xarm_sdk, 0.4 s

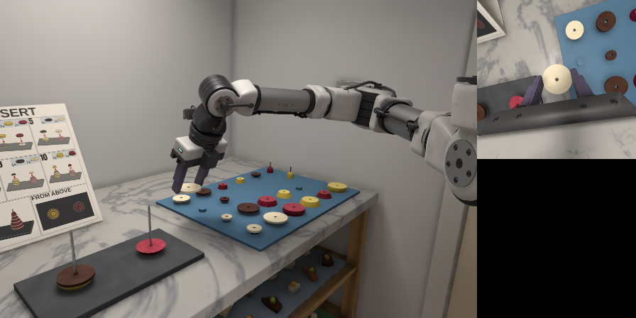R 773 106 102, 43 2 -90, 5 -100 0, 54. Base. Camera 174 530 352, 70 -67 -25, -69 -72 2
arm.set_servo_cartesian([773.0, 106.1, 101.6, -179.9, -25.7, 3.1])
arm.set_gripper_position(414)
base.move(0.0, 0.0, 0.0)

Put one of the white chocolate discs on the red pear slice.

arm.set_servo_cartesian([733.9, 189.8, 133.2, -180.0, -25.6, 3.1])
arm.set_gripper_position(399)
